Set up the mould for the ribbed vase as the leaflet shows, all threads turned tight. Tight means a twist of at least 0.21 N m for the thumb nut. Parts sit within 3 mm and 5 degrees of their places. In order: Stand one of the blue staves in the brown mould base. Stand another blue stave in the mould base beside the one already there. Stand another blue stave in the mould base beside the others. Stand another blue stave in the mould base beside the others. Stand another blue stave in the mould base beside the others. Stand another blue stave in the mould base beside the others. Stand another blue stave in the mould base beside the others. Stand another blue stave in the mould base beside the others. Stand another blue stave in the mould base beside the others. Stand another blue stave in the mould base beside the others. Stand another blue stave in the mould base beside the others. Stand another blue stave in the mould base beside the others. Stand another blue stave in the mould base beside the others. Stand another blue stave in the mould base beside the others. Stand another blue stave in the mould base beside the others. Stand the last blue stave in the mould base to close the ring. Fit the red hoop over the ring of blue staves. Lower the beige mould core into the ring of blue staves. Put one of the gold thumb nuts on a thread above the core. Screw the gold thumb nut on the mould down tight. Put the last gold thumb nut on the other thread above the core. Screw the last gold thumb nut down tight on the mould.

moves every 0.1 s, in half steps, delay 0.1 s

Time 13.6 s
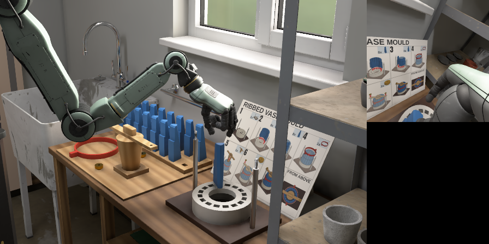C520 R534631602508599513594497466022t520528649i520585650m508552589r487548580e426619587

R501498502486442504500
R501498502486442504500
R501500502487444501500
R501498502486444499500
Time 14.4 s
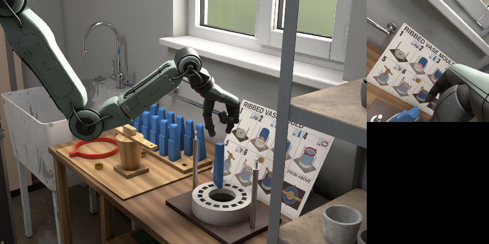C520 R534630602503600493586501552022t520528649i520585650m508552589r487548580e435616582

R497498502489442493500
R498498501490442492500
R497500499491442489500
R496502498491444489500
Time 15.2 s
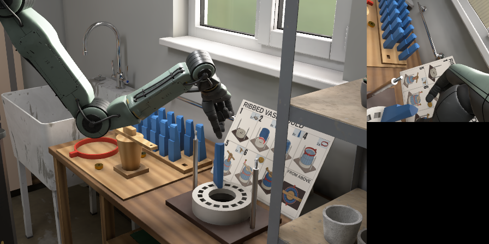C520 R534630602528596491516505599022t520528649i520585650m508552589r487548580e441612578

R499516498499474494500
R499520498500484496500
R498514501
R500504500500498500500
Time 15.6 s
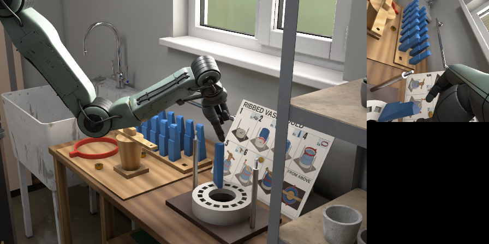C520 R534634602534594497494506600022t520528649i520585650m508552589r487548580e442612577

hold
hold
R498516504
R496532505t500502500
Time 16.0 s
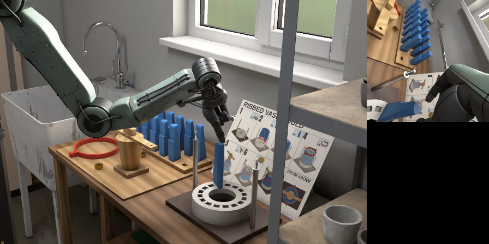C520 R534634602535594497493506600022t520528649i520585650m508552589r487548580e442611577

R498540504t499505500i500496500
R501540502
R500536500t500505500
R498528501t500504500i500496500
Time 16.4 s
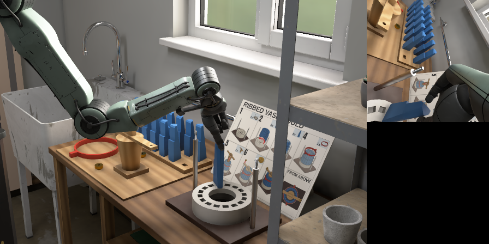C520 R534642603534594497493506600017t519532649i520583650m508552589r487548580e440613578

R498514501t500504500
Rt500504500i500496500
R500500500t500504500i500496500
Rt500501500i500499500
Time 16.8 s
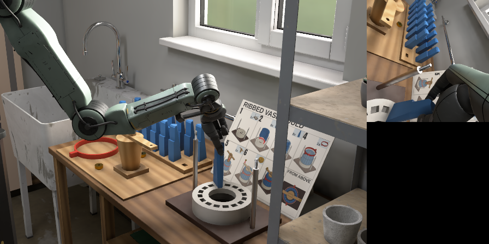C520 R533646603535594497493506600010t519536649i520579650m508552589r487548580e438614578

Rt501508498i501493498m500500499r500501499
Rt501515495i502486496m500500496r500500496
Rt502520493i503481494
Rm500500496r500500496
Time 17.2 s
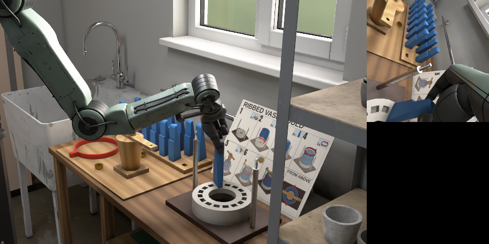C520 R533646603535594497493506600008t519538648i521578650m508552587r487548577e438614578

Rt502519494i503481494m500500496r500500497
R500498500m500500496r500500497
R500490500m500500496r500501497
R500480500
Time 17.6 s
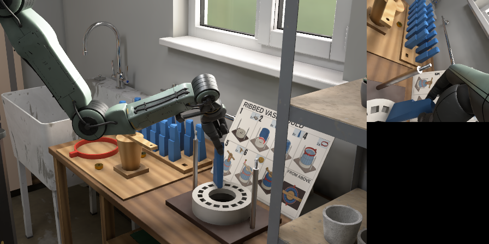C520 R533646603534594497493505600007t520538648i521578650m508552582r487548573e438614578

R500474500m500500496r500501497
R500470500
R499470498500502500500m500501497r500501497
R501474497500508500500
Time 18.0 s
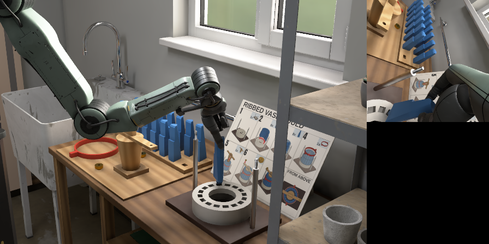C520 R533640603535594497494506600008t520538648i521578650m508552578r487550570e440613578

R505480492500518500500
R507488489500530500500m500501499r500501499
R510496485500542500500
R512498481500550500500
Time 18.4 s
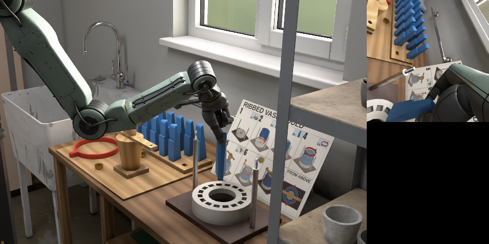C520 R535637600533594491511505599008t520538648i521578650m508554576r486551568e439614578

R514500480500556500500
R516500479499558498500
R516500479499558498500
R515502477499558498500
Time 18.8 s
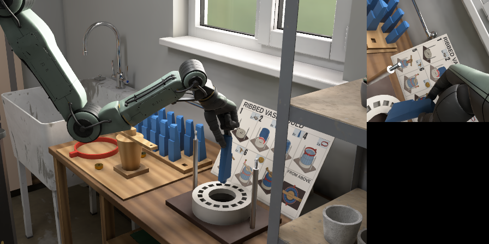C520 R538637595526594478552505585008t520538648i521578650m508554576r486551567e434616579

R517502478499558498500
R516502476499558498500
R516502476498558501500
R516502476498558501500
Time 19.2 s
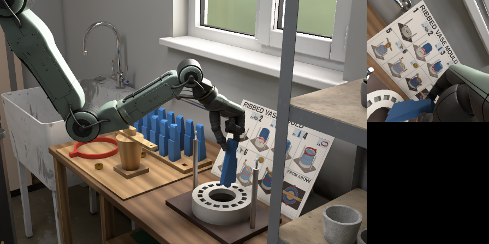C520 R541638589514594469583505555008t520538648i521578650m508554576r486551567e432617582

R519500477499558498500
R518502475499558498500
R516502476497560499500
R518502475497560499500
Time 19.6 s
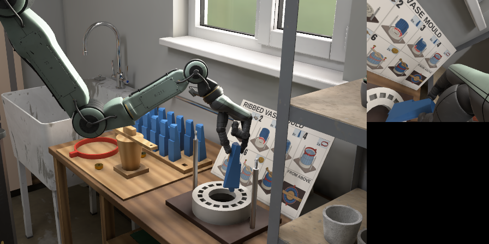C520 R544638584499594466599506513008t520538648i521578650m508554576r486551567e436615585

R518500475498558501500
R517500474498558501500
R517500474497556499500
R515502477499550498500
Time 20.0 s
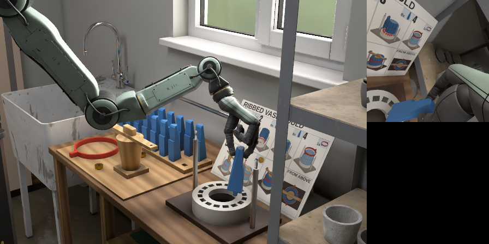C520 R547639578484594470595506468008t520538648i521578650m508554576r486551567e444610588

R512500481500542500500
R509500483498536501500
R506498487498526501500
R505500492500518500500
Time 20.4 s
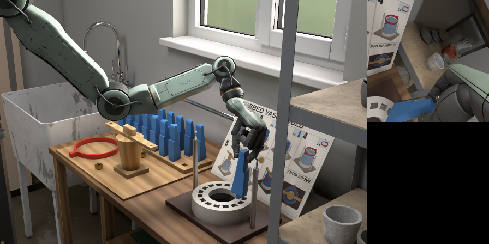C520 R549639574475594476580506441008t520538648i521578650m508554576r486551567e453603590

R504498495500512500500
R502500496499508498500
hold
R500498500
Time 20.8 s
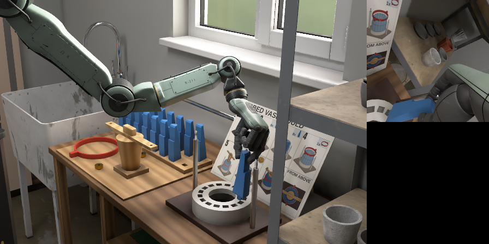C520 R550639573474594478575505434008t520538648i521578650m508554576r486551567e456600590

hold
hold
R497502502497500499500
R493506504496500498500
R495508503498500497500
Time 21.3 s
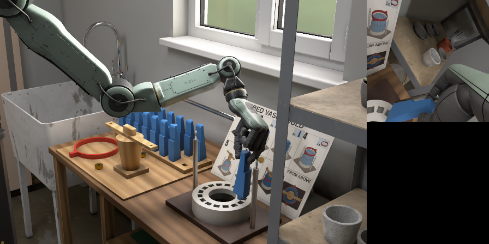C520 R550639573474594477575504434008t520538648i521578650m508554576r486551567e456601590

R498506501
R500508500
R500510500
R498510501
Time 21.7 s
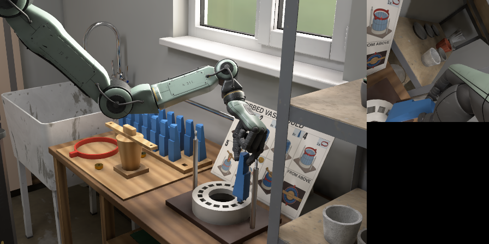C520 R549641573476594476575503434008t520538648i521578650m508554576r486551567e454602591

R498508501
R500508500
R500508500
hold
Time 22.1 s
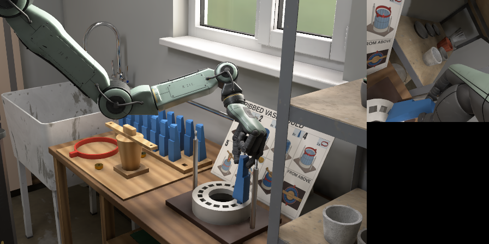C520 R549644574476594476575503434008t520538648i521578650m508554576r486551567e454602591

hold
hold
hold
R500504500
R500512500499500498500t501514496i502485496
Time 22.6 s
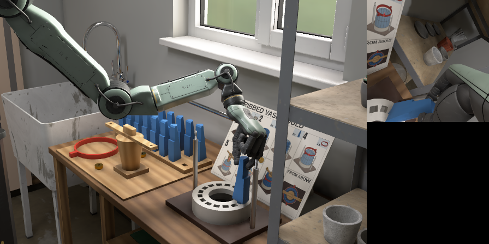C520 R549644574476594476575503434008t520538648i521578650m508554576r486551567e454602591

R498510501t501505499i501495499
R498504501t500499500i500501500
hold
R500498500t500499500
R500486500i500501500
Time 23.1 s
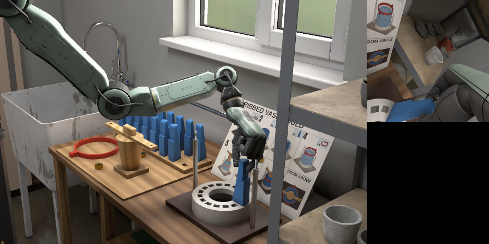C520 R549646574476594476575502434011t519537648i520580650m508554576r486551567e453603591

R500472500t500497500i499502500
R500464500t500492500i499506500m500499504r500499503
R498462501m500499507r500498507
R494464513502494499500i500503500m500500507r500497508
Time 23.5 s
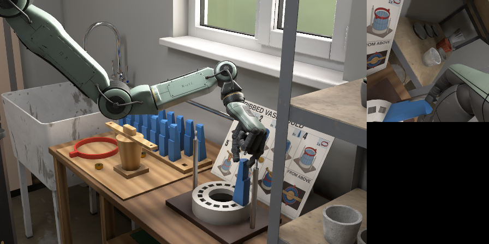C520 R549641574476594476575502434016t519533649i520582650m508554577r486551568e454602591

R489470529505488497500t500498500i500499500m499500507r500498507
R483478550509480492500i500499500m500500503r500500505
R477488567513472490500m500500503
R468498584514464489500m500500503r500500502
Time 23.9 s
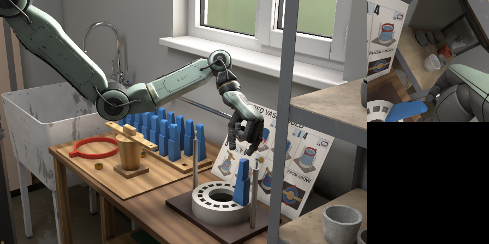C520 R548634580482596478581501441021t519528648i520585650m508553585r487548577e450605592

R467502594519460489500
R466506599522458490500m500500502
R467506598523458491500m500500502
R467508598524458493500
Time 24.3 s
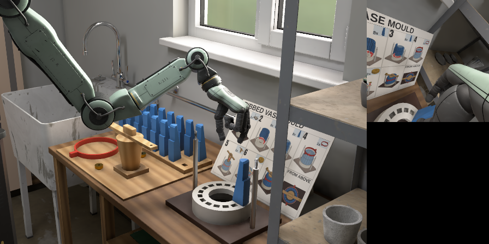C520 R541635600496599487595499468022t519528649i520585650m508553588r487548579e438613593

R469508597525458495500
R469510597526458496500
R470510599525458499500
R470510599526458501500
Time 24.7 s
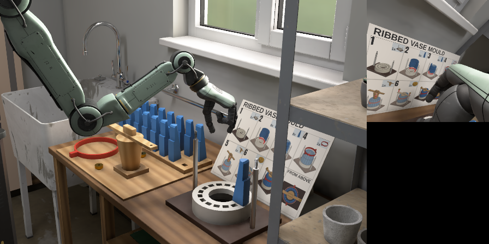C520 R535636623502600504600498499021t519528649i520585650m508553589r487548579e429617593

R472510598527458503500
R472510598526458505500
R475510599525460506500
R475512596523460507500
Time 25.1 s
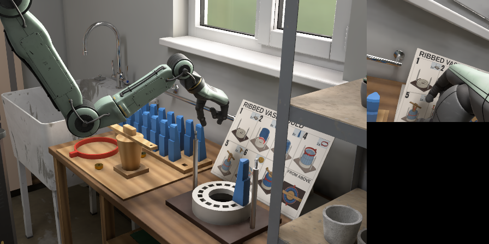C520 R528638645497598522595497530022t519528649i520585650m508553589r487548579e428618594

R476514593524462509500
R479516579519468509500
R485516562516474507500
R491522540510484506500
